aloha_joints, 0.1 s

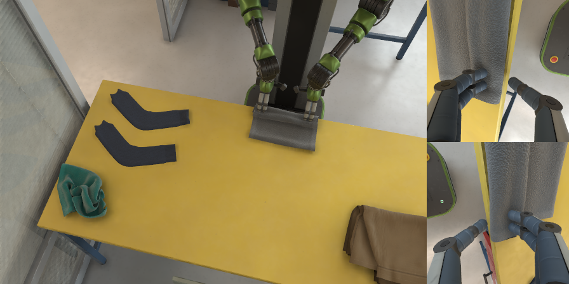R joints -29 -15 87 7 -84 28, 330 -100 822, 43 0 -90, 90 -1 43, 33, tips 0 -26 145, 12 24 147, -12 24 147. L joints -29 -15 87 7 -84 28, 330 98 822, 43 0 -90, -90 0 -43, 34, tips 0 26 145, 12 -25 147, -12 -25 147. Torso joints 829. Base. Camera 1325 -36 2328, -45 -14 -88, -23 97 -3
[-0.514, -0.266, 1.511, 0.125, -1.465, 0.486, 0.27, 0.000, 0.026, 0.145, 0.012, -0.025, 0.147, -0.012, -0.025, 0.147, -0.507, -0.270, 1.514, 0.126, -1.466, 0.484, 0.26, 0.000, -0.026, 0.145, 0.012, 0.024, 0.147, -0.012, 0.024, 0.147, 0.829, 0.000, 0.000, 0.000]

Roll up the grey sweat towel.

[-0.600, -0.337, 1.525, 0.065, -1.271, 0.577, 0.25, 0.000, 0.026, 0.145, 0.012, -0.024, 0.147, -0.012, -0.024, 0.147, -0.598, -0.337, 1.531, 0.065, -1.282, 0.580, 0.26, 0.000, -0.026, 0.145, 0.012, 0.024, 0.146, -0.012, 0.024, 0.146, 0.829, 0.000, 0.000, 0.000]
